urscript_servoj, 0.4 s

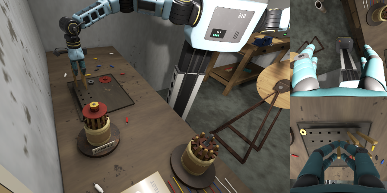R joints 81 118 -105 73 -78 69 -76, 142 -721 981, 0 0 -100, -88 -47 0, 0, tips 19 -5 132, 19 9 132, -19 13 131, -19 -11 132. L joints 120 43 -93 104 -64 101 -27, 421 150 1259, 0 0 -100, 0 -100 0, 112, tips 19 66 131, 19 -66 131, -19 -66 131, -19 66 131. Torso joints 807. Base. Camera 819 -469 1390, -76 13 -63, 7 99 11
servoj([1.4056, 2.0554, -1.8320, 1.2775, -1.3666, 1.2035, -1.3200]) # right
rq_move(255) # right
set_thumb([0.019, -0.005, 0.132]) # right
set_index([0.019, 0.009, 0.132]) # right
set_middle([-0.019, 0.013, 0.131]) # right
set_ring([-0.019, -0.011, 0.132]) # right
servoj([2.1003, 0.7520, -1.6231, 1.8086, -1.1212, 1.7713, -0.4776]) # left
rq_move(0) # left
set_thumb([0.019, 0.066, 0.131]) # left
set_index([0.019, -0.066, 0.131]) # left
set_middle([-0.019, -0.066, 0.131]) # left
set_ring([-0.019, 0.066, 0.131]) # left
set_torso([0.807])
set_base([0.000, 0.000, 0.0000])

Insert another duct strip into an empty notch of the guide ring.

servoj([1.3760, 2.0860, -1.7420, 1.3080, -1.3812, 1.2657, -1.3092]) # right
set_thumb([0.019, -0.002, 0.130]) # right
set_index([0.019, 0.003, 0.129]) # right
set_middle([-0.019, 0.006, 0.129]) # right
set_ring([-0.019, -0.003, 0.128]) # right
servoj([2.1004, 0.7530, -1.6230, 1.8091, -1.1212, 1.7713, -0.4780]) # left
set_base([0.000, 0.000, -0.0001])
